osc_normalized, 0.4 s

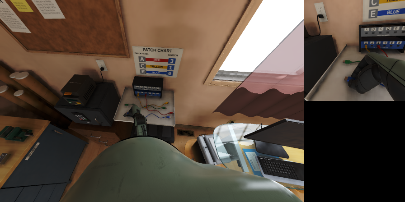R 594 58 17, 30 54 -79, 87 -49 0, 1, tips 22 41 148, 22 69 150, 8 52 81, -13 49 72. Head -15 54. Camera 100 -19 826, 57 -16 -81, -26 -96 0

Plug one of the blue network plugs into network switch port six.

[0.004, -0.007, 0.077, 0.004, 0.001, -0.013, 1.00, 0.000, 0.000, 0.000, 0.000, 0.000, 0.000, 0.001, 0.007, -0.021, 0.000, 0.007, -0.021, 0.000, 0.000]
